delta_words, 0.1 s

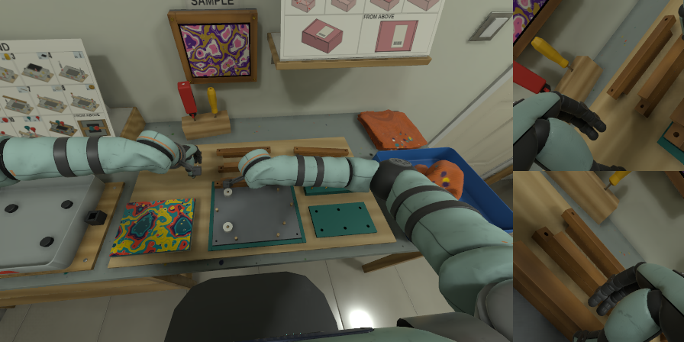R -10 517 346, 1 100 0, -8 0 100, 29, tips 13 19 104, 18 60 106, 4 60 105. L -182 467 346, 0 100 -1, -9 -1 -100, 42, tips 13 -12 105, 18 -66 106, 4 -66 105. Base. Camera 580, 1 81 58, 100 -1 0

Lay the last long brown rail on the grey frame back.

R right 10 up 13 near 1 tipaway 0 open 1t500500500i500500500m500500500 L right 47 down 13 away 19 tipaway 1 ccw 3 open 1t500500500i500500500m500500500 B500500500
